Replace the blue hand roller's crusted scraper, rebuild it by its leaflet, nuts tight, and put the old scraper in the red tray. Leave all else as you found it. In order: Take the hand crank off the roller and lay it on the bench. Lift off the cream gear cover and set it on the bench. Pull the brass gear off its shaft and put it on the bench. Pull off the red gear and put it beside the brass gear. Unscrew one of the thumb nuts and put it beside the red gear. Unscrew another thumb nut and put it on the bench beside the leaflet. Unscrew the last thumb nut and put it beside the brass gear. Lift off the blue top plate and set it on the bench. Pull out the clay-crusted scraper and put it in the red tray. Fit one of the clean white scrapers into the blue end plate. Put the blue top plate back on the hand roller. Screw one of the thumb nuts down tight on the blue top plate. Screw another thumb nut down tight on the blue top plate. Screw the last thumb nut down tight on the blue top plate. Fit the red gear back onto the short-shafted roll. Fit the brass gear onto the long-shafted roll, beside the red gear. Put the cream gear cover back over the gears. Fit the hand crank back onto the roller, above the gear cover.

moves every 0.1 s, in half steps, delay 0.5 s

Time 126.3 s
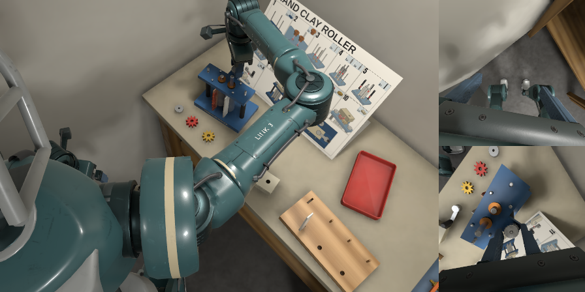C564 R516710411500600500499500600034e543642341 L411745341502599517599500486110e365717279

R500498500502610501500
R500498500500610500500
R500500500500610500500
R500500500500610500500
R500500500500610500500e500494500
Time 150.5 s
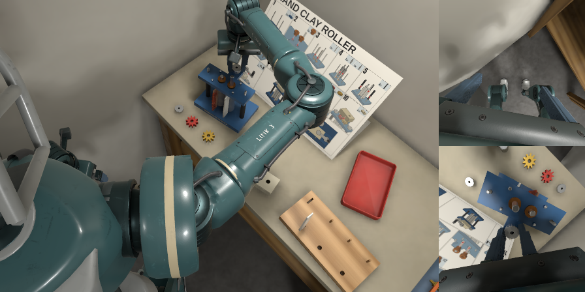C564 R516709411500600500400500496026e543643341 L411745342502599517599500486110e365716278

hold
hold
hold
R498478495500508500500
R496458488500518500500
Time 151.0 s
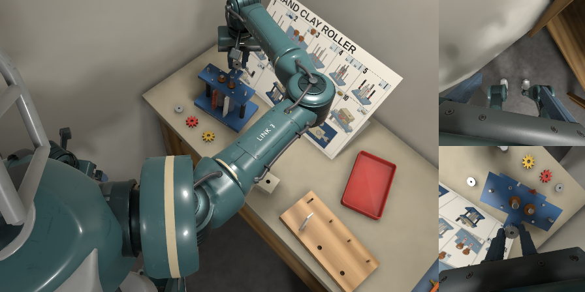C564 R517705411500600500400500496026e543642341 L411745342502599517599500486110e365716278

R493450478502538501500
R489460464500560500500e520480475
R486470457500576500500e522482474
R485482452500584500500
R484496450500590500500
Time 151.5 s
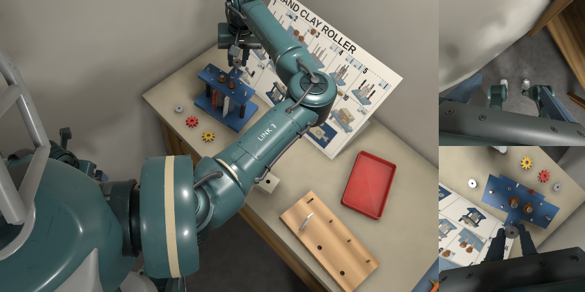C564 R516700410500600500400500502026e544640340 L411745342502599517599500486110e365716278

R485510448500592500500
R485526448499594502500
R483540447499596502500
R483556447500596500500
R483572447500596500500e515514476
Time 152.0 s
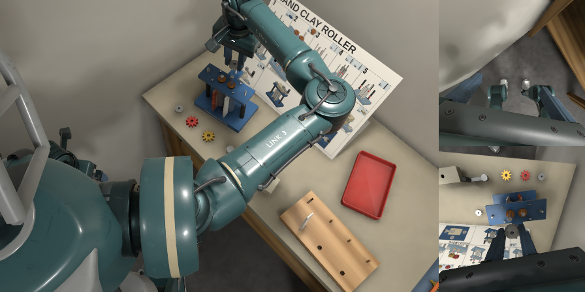C564 R513693400500600501418500557026e549637334 L411745342502599517599500486110e365716278

R483584447499594502500
R484588450499592502500
R486592450500590500500
R485592452500586500500
R486590457500578500500
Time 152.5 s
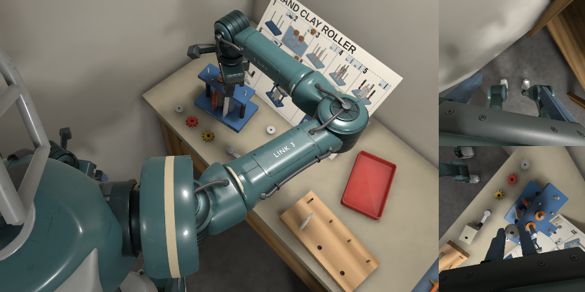C564 R509703387501600501489499599026e554640327 L411745342502599517599500486110e365716278

R488584462500568500500
R492574474502548501500
R495562485502528501500
R498544495500512500500e491510512
R498528499
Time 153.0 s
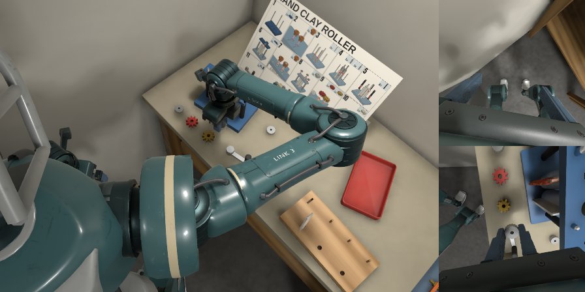C564 R506727373500600500564500577026e556646323 L411745342502599517599500486110e365716278

R499516502
R501512498
R502506501
hold
hold
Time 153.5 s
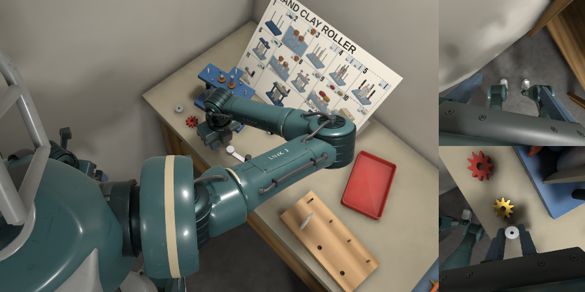C564 R504744369500600500585500553026e554652325 L411745342502599517599500486110e365716278

R500500500
hold
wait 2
R500500500500500500513
hold
hold
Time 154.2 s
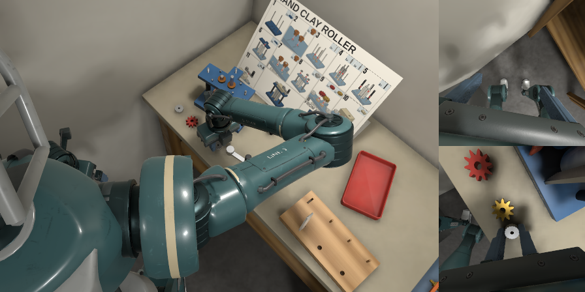C564 R504745368500600500584500554026e554653325 L411745341502599517599500486110e365716278

hold
hold
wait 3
R500492500
R500474500
R500448500
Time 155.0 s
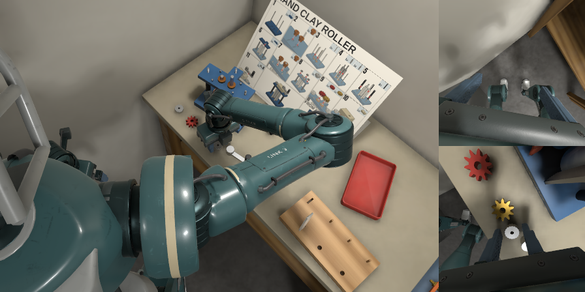C564 R504745368500600500584500554039e554653325 L411745342502599517599500486110e365716278

R500422500
R500404500
R501398498
R501398503
R504400512500496500500
R507408528500490500540
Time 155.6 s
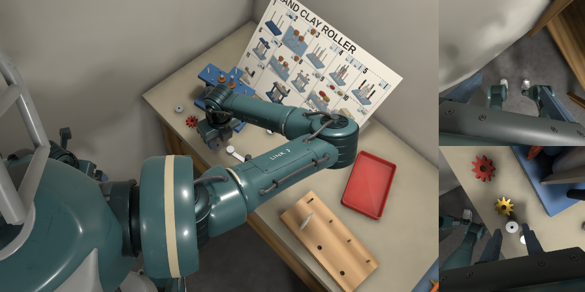C564 R504738368500600500584500554039e555651324 L411745342502599517599500486110e365716278

R513422553498484499540e492476523
R518436574498480499540
R520450581500476500540
R519462577500476500540
R517478572500478500536
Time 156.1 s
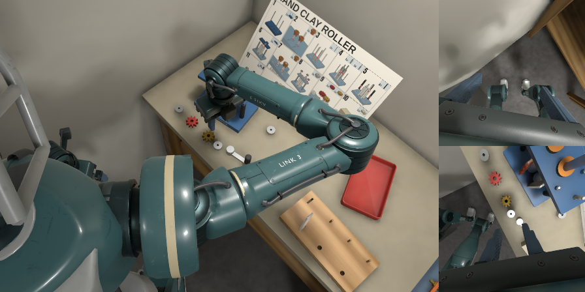C564 R505711370500600501583500555040e559644318 L411745342502599517599500486110e365716278

R517492572501480498500
R517500576501478498500
R517506570500480500500
R512518549502486501500
R506524524
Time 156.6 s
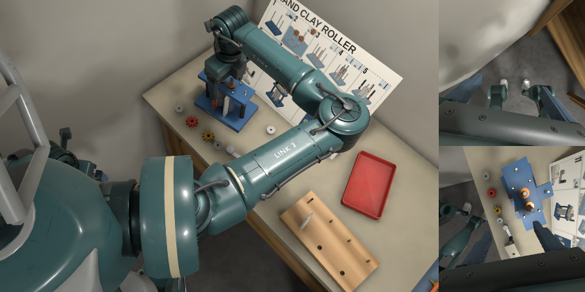C564 R509697389500600500571500570084e554639327 L411745342502599517599500486110e365716278

R502516507503498499500
hold
hold
R500500500500500500500
R500506500
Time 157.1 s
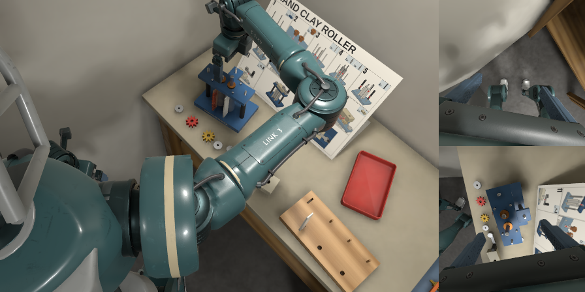C564 R512699405500600500559500581107e547640337 L411745342502599517599500486110e365716278

R500524500
R500542500
R500552500e497510503
R499552502
R499546502
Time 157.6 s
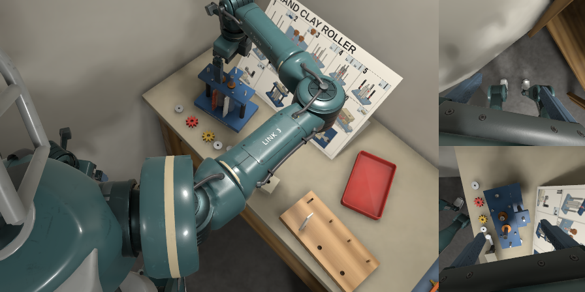C564 R512700405500600500559500581107e546641337 L411745342502599517599500486110e365716278

R498536499
R500520500500502500500
hold
hold
R500500500500500500492
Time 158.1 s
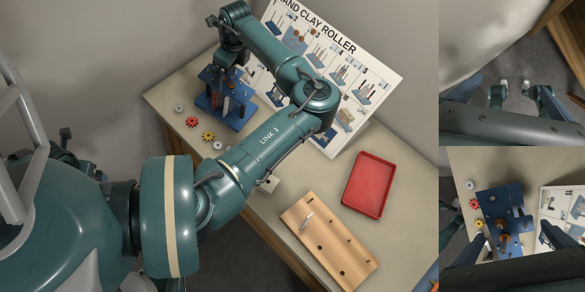C564 R512711405500600500559500581107e545643338 L411745342502599517599500486110e365716278

hold
hold
R500500500500500500492
hold
R500500500500500500492
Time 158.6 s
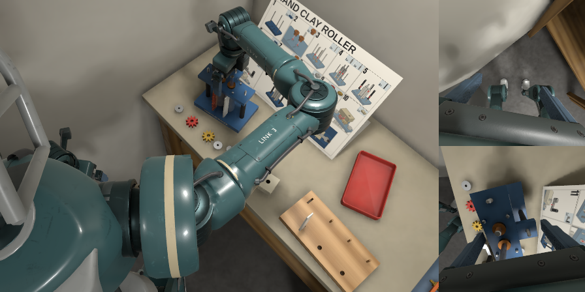C564 R512715405500600500559500580107e545645339 L411745342502599517599500486110e365716278

hold
hold
hold
hold
R500494500
